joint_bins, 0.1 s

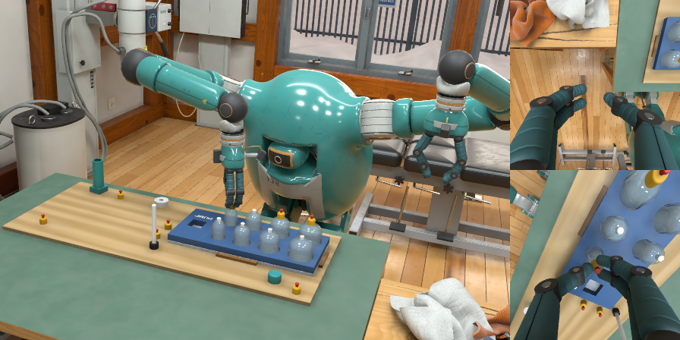R joints 137 56 -90 116 106 -76 48, 436 -46 94, 4 5 -100, 79 61 6, 4, tips 0 -11 144, 12 10 146, -12 10 145. L joints 140 115 -78 113 -65 113 -57, 372 418 243, 1 0 -100, 0 -100 0, 24, tips 0 21 146, 12 -20 147, -12 -20 147. Torso joints 338. Base. Camera 1638 483 690, -87 -34 -36, -39 92 6

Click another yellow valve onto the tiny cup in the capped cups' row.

132 129 126 127 131 128 126 0 128 128 128 128 128 128 128 128 128 128 128 128 128 128 128 128 50 128 128 128 128 128 128 128 128 128 128 128 128 128
